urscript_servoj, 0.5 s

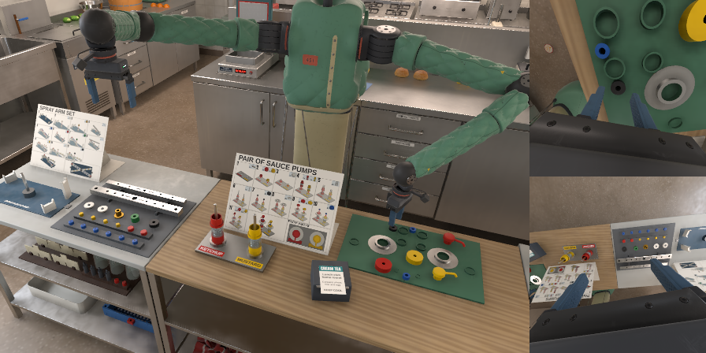R joints 107 56 -93 78 97 -103 23, 863 -516 585, 0 0 -100, 0 -100 0, 110. L joints 80 68 -120 122 63 -60 122, 534 373 57, 0 0 -100, 87 -50 0, 46. Torso joints 782. Base. Camera 1820 172 1044, -81 -20 -55, -24 97 0
servoj([1.8601, 0.9784, -1.6152, 1.3678, 1.6875, -1.7895, 0.3983]) # right
rq_move(0) # right
servoj([1.3958, 1.1839, -2.0857, 2.1231, 1.0997, -1.0486, 2.1345]) # left
rq_move(148) # left
set_torso([0.782])
set_base([0.000, 0.000, 0.0000])

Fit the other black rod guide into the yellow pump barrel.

servoj([1.8610, 0.9800, -1.6148, 1.3708, 1.6874, -1.7899, 0.3997]) # right
servoj([1.3810, 1.1768, -2.0856, 2.1125, 1.0887, -1.0381, 2.1382]) # left
set_base([0.000, 0.000, 0.0006])
